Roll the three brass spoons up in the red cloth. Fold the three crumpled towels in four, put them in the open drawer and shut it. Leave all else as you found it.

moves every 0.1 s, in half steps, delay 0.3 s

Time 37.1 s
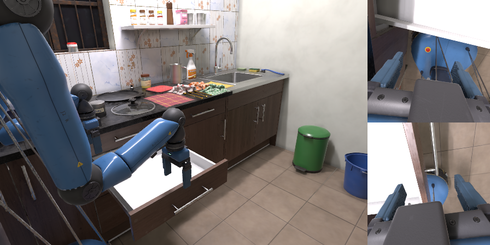C522 R488619417500600500568500427094e437575357 L401604453501600500568500426094e334571416

hold
R500496500 L500496500
R500490500e500490500 L500490500e500490500
R500482500e500480500 L500482500e500480500
R500472500e500470500 L500472500e498470500
R500464500e500464500 L500464500e500462500
R500456500e500458500 L500456500e500460500
R498450500e500460500 L500450500e502460502
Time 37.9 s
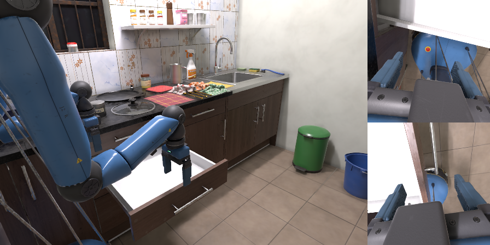C522 R488616417500600500568500427094e437572357 L401601453501600500568500426094e334569416

R500450500e500460500 L500450500e502460500
R500454500e500458500 L500454500e500458500
R500454500e500458500 L500456498e498456498
R500456500e500458500 L500456498e498458500
R500458500e500458500 L500458500e500458500
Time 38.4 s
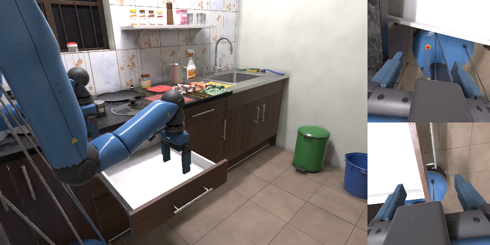C522 R488603417500600500568500427094e437561357 L401588453501600500568500426094e335558416

R500458500e500458500 L500458500e500458500
R500458500e500458500 L500456500e500458498
R500456500e500458500 L500456500e500458498
R500456500e500458500 L500456500e500458498
R500456500e500458500 L500456500e500458500
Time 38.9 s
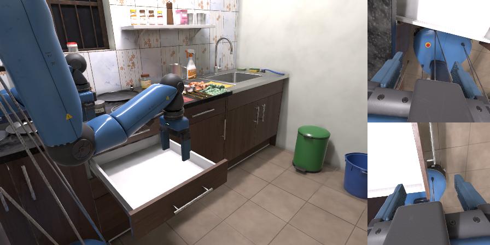C522 R488590417500600500568500427094e437547357 L401574453501600500568500426094e335543416

R500458500e500458500 L500456500e500458500
R500458500e500458500 L500458500e500458500
R500458500e500458500 L500458500e500458500
R500456500e500458500 L500456500e500458500
R500456500e500458500 L500456500e500458500
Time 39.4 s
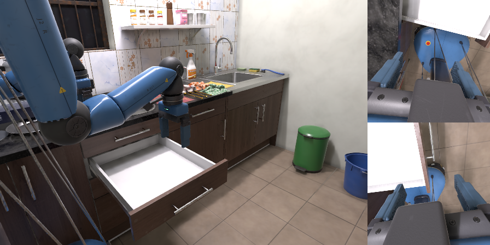C522 R488579417500600500568500427094e437537357 L401563453501600500568500426094e335533416

R500456498e500458500 L500456500e498458498
R500456498e500458500 L498456500e500458500
R498458500e500458500 L498458500e500458500
R498460500e500458500 L500460500e500458500
R500466500e500460498 L500464500e498458500
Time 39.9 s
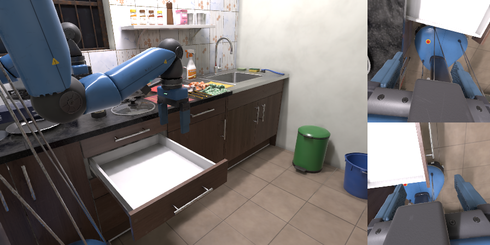C522 R488566416500600500568500427094e437525357 L401551453501600500568500426094e335521416

R500474500e500462498 L500472500e496462498
R500482500e500476500 L500482500e498474498
hold
R500496500
hold
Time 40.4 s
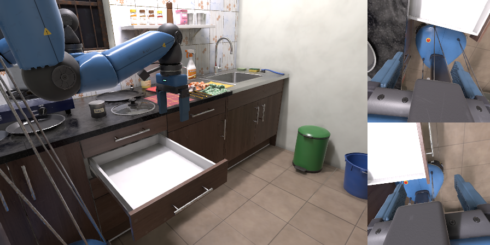C522 R488557417500600500568500427094e437513357 L401542453501600500568500426094e334509416

hold
hold
R523478506507506491500 L522488524507494493500
R545458512515510483500 L547478550517488484500
R555452513516512479500 L555474559521488482500
R555454513514514479500 L553476560521488484500
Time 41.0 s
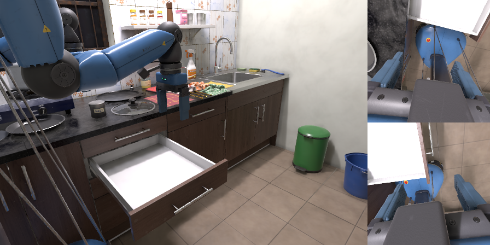C522 R488557417500600500568500427094e437512357 L401541453501600500568500426094e334508416

R553452513514514481500 L553476560519486484500
R553452511516512479500 L553474560519486482500
R553450511516512479500 L551472560521488482500
R549452512514514479500 L547472556521486484500
R547454506512516479500 L528466542521482486500
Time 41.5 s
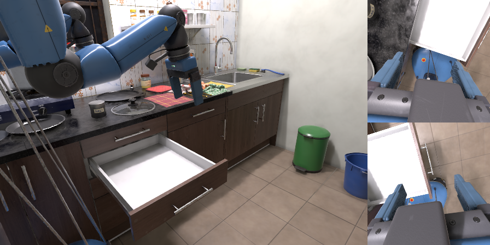C522 R503543420521597514558499418094e438512358 L416534470516597520577501436094e346511422

R542456498510516479500 L509460529519478490500
R540456495508516477500 L500456524519476492500
R540456495508518477500 L498456524519474492500
R540456495508518477500 L498456524519474492500
R540456495508518477500 L498456524519474492500
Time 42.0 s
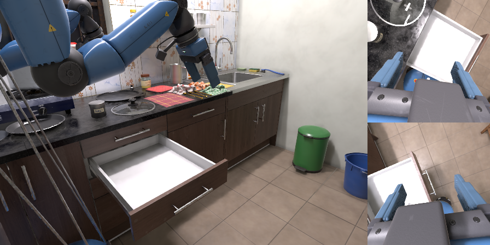C522 R516531422540589521547499412094e440512359 L425526482522589539586501448094e350512425

R540456495508518477500 L498456524521474492500
R540456495508518479500 L498456522522476494500
R540454495510516479500 L498456522520476494500
R536458495508516479500 L498460522517476492500
R522474496505510486500 L499476512512486495500
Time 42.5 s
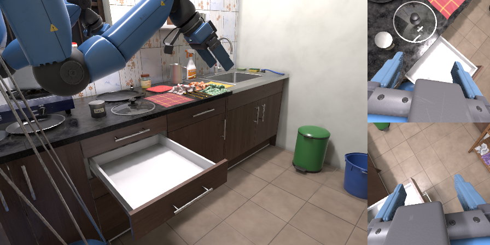C522 R527519420562576518530498405094e440512359 L424514489516578560596502472094e353512427

hold
L500498500
hold
R494502501498498502500 L500502498498500500500
R472514502495492510500 L505516492490510505500
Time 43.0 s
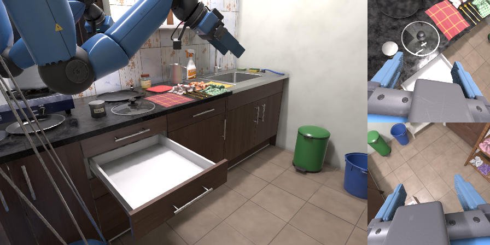C522 R534511419574566515520500402094e442511361 L424506493509569571599500487094e358513429

R448526503491486517500 L511530485485520509500
R438530503490482521500 L512536481481524510500
R436530504490480521500 L512536479481526510500
R436530502490480521500 L512536477481526510500
R436530502488480521500 L510536477479524510500
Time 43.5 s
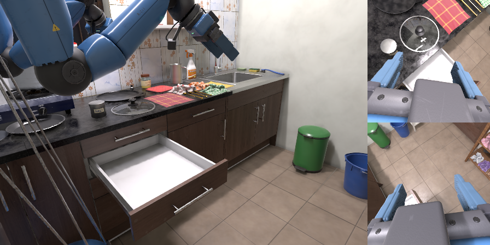C522 R528514420568571517525498403094e440512359 L425510491512574566598502480094e357513429

R436530504488480523500 L512536479479524510500
R436530504490480523500 L512536479481524510500
R436530504490480521500 L512536479481526510500
R436530502490482521500 L510534479481526510500
R436530500490482521500 L508534479481524510500
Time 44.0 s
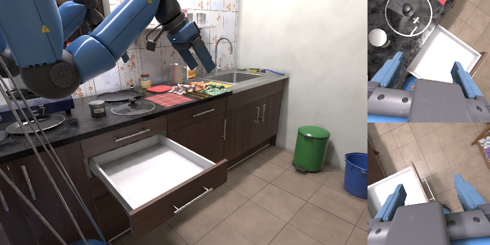C522 R510523420549585519544495410094e436512356 L428520485518587547590505456094e357513429

R436528500488480521500 L508534477479524510500
R436528502488480523500 L510534477479524510500
R440526501490482521500 L510532479481522508500
R464516501495490512500 L505520490488514505500
L500506496
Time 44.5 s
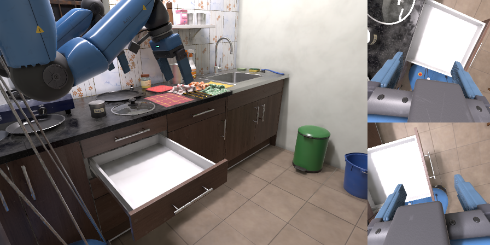C522 R492531421527595517561497421094e434512354 L431530479518595525576503435094e360513430

R498500498
hold
hold
hold
B500499500
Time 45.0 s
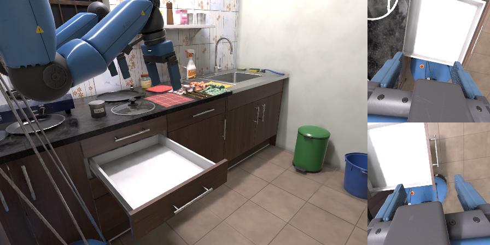C522 R483535421516598515568500426094e433512353 L433535476516598514568500427094e361512431

B500495500
B500489500
B500483500
B500478500
B500473499
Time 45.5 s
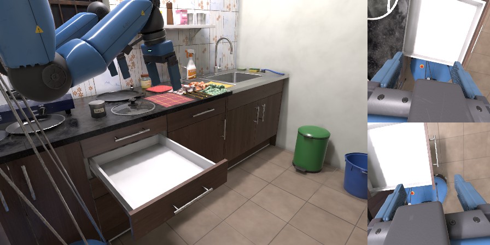C522 R484535421516598515567500426094e434512353 L433535476516598514568500427094e362512431

B500468499
B500464500
B500459500
B500455500
B500452500
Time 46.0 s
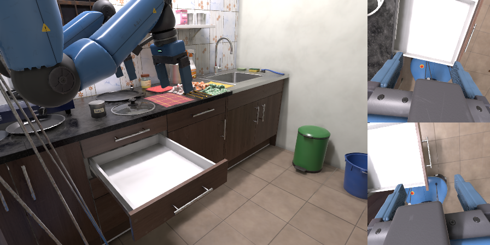C522 R494535409516598515567500426094e446512340 L444535464516598514568500427094e374512418

B500449499
B500446499
B500444499
B500442499
B500441500
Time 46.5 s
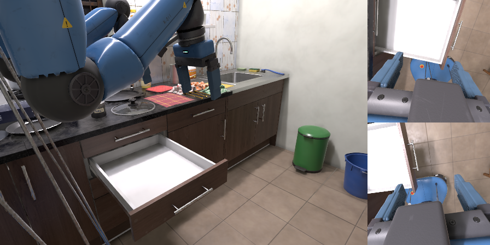C522 R513535389516598515567500426094e464512319 L462535445516598514568500427094e393512398

B500441500
B500441499
B500441499
B500442500
B500443500
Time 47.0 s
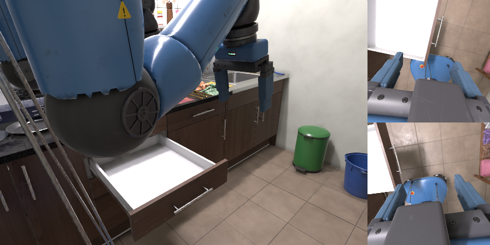C522 R533535368516598515567500426094e482512300 L482535423516598514568500427094e411512378

B500446499
B500448499
B500451499
B500455500
B500459500
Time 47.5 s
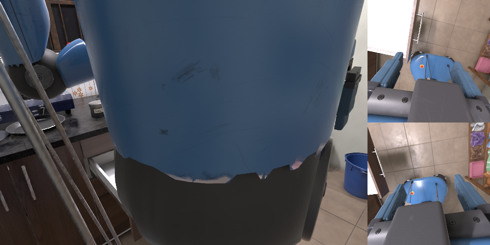C522 R554535343516598515567500426094e504512276 L504535399516598514568500426094e432512355

B500463500
B500468499
B500472499
B500477500
B500483500
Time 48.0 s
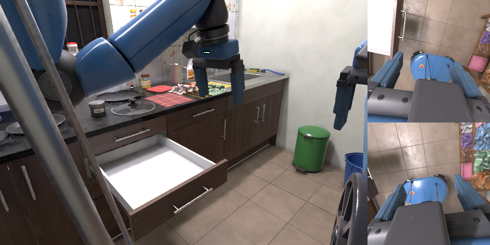C522 R572535324516598515567500426094e522512255 L522535379516598514568500426094e451512334

L498500502 B500489500
B500494500
hold
B501500500
B504500500
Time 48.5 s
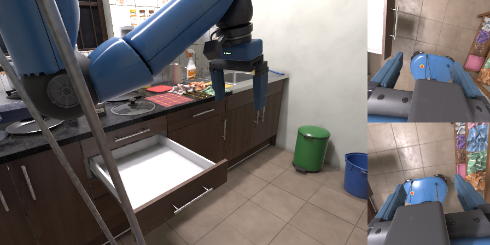C522 R579535316516598515567500426094e528512249 L529535372516598515567500426094e457512328

B506500500
B507500500
B509500500
B511499500
B513499500
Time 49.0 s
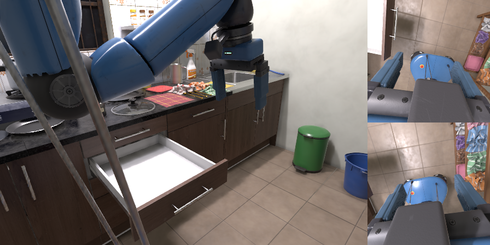C522 R580535318516598515567500426094e530512251 L530535373516598514567500426094e459512329

B515500500
B516500500
B518500499
B520499499
B521499500
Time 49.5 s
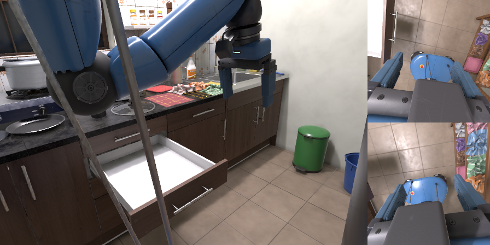C522 R586535322516598515567500426094e536512255 L535534378516598514567500426094e465512334

B522499500
B524500500
B526500500
B528500500
B529499499
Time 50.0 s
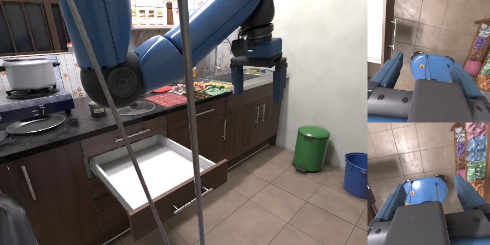C522 R594535329516598515567500425094e543512261 L544535384516598514567500426094e472512340

R502500502 B530499499
B531499500
B533499500
B534499499
B535499499
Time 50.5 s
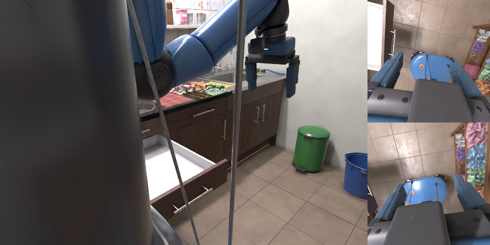C522 R606535339516598514566500425094e555512272 L555535395516598514567500426094e484512351

B536499500
B537499500
B537500499
B538500499
B539499500
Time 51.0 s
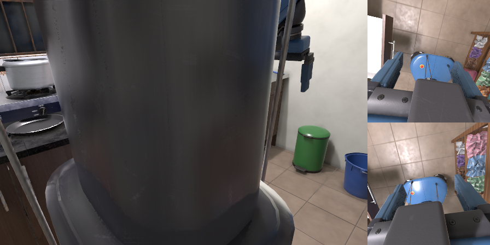C522 R622535353516598514566500425094e572512287 L572535408516598514567500426094e502512366

B540498500
B540499499
B541499499
B541499500
B542499500
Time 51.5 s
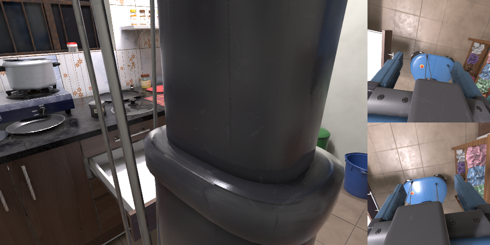C522 R637535365516598514566500425094e586512298 L587535421516598514567500426094e515512377

B542499499
B542499499
B542499500
B542499500
B542499499
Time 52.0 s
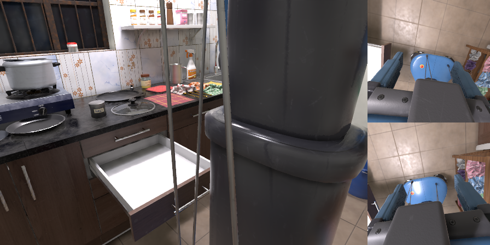C522 R656535381516598514566500425094e607512316 L607535437516598514567500426094e536512395

B542499499
B541499500
B541499500
B541499499
B540499499
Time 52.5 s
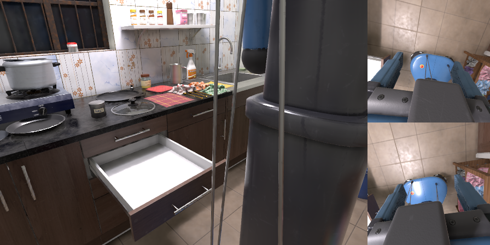C522 R673535395516598514566500425094e621512328 L623535451516598514567500425094e551512408

B540499500
B539499500
B538499499
B537499499
B537499500
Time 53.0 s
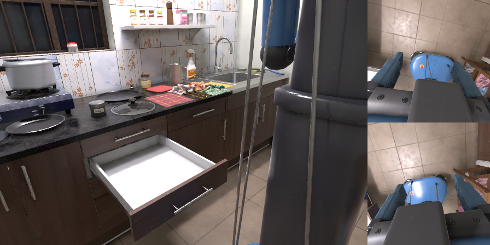C522 R692535411516598514566500425094e642512346 L642535467516598514567500425094e572512425

B536499500
B535499499
B533500499
B532500500
B531499500
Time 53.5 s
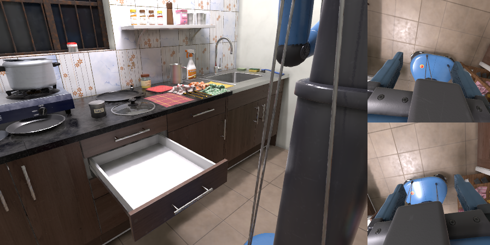C522 R706535423516598514566500425094e655512356 L657535479516598514566500425094e585512436

B530499500
B529499500
B527499499
B526499499
B524500500
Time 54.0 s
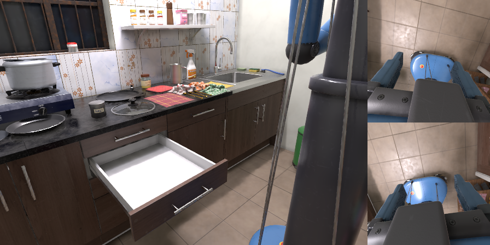C522 R721535435516598514566500424094e671512370 L672535492516598514566500425094e601512450

B523500500
B521500500
B519499500
B517499500
B516500500
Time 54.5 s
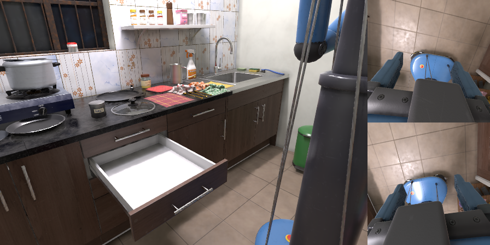C522 R731535443516598514565500424094e679512377 L682535500516598514566500425094e609512457

B515500500
B513500499
B510500499
B508500500
B507499500
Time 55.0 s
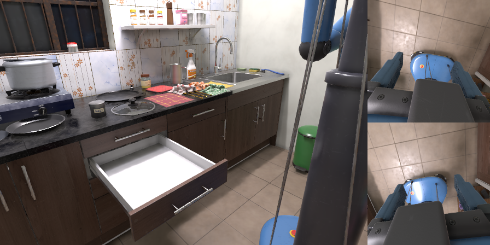C522 R739535450516598514565500424094e687512384 L690535506516598514566500425094e618512464

B506500500
hold
B501500500
B501499503
B503500508
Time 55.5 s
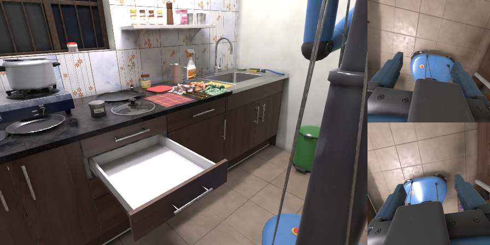C522 R742535452516598514565500424094e690512386 L693535508516598514566500425094e620512466

B506500515
B508500522
B510500529
B513501535
B515501541
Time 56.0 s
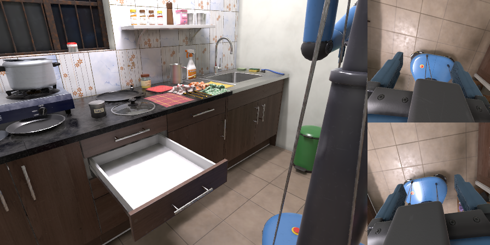C522 R742534455516598515567500426094e692512388 L691534510516598515568500427094e620512466

B517501547
B518501552
B520501557
B522501562
B524501567
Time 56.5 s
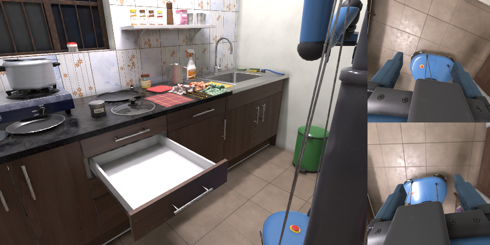C522 R740535476514598517577500436094e700512402 L682535523513598517578500437094e617512469

B526502571
B527502574
B527502576
B528502579
B529502580
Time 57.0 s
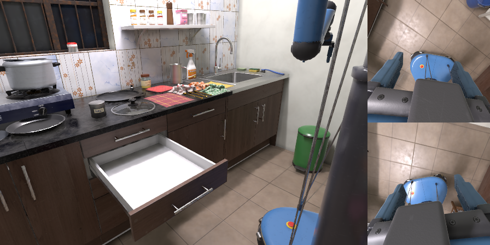C522 R729535508509598520590500457094e708512427 L661535540509598519591500458094e612512471

B529502582
B529502582
B529502582
B529503581
B529503581
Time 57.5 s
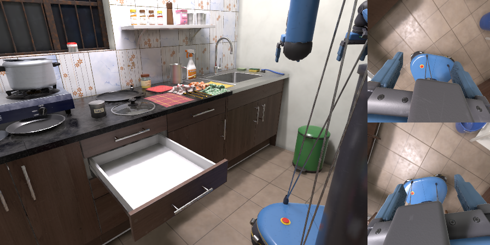C522 R702535547502598522600500490094e709512466 L627535554502598521600500491094e603512473

B528502578
B527502576
B526502573
B525501570
B523501566
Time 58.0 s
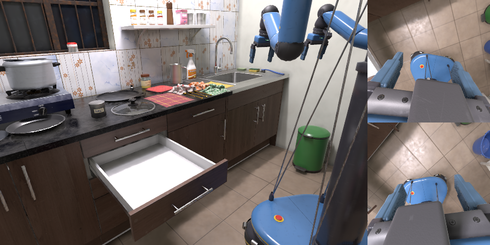C522 R670535571496598521598500518094e702512492 L597535556496598521598500519094e597512472

B522501561
B520501557
B518501552
B516501547
B515501540
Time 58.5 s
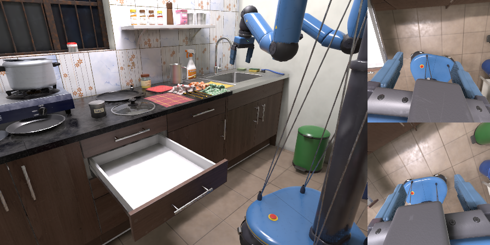C522 R636535584491598519590500544094e687512516 L569535551491598519590500545094e591512470

B512500533
B510500528
B508500521
B505500514
B502500508
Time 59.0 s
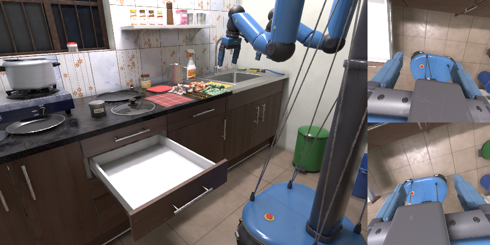C522 R611535587487598518581500559094e672512531 L551535543487598517580500560094e588512467

hold
hold
hold
hold
hold
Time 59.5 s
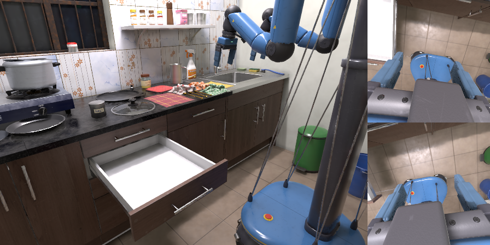C522 R606535588487598517578500562094e670512533 L547535540487598517578500563094e587512466

hold
B502500500
B506501501
B511502501
B515502501
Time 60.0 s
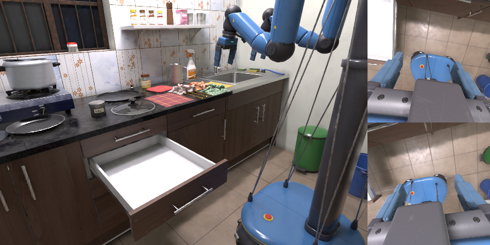C522 R606535588486598517578500562094e670512533 L547535540487598517578500563094e587512466

B518503502
B522504502
B526504502
B529504502
B531505503
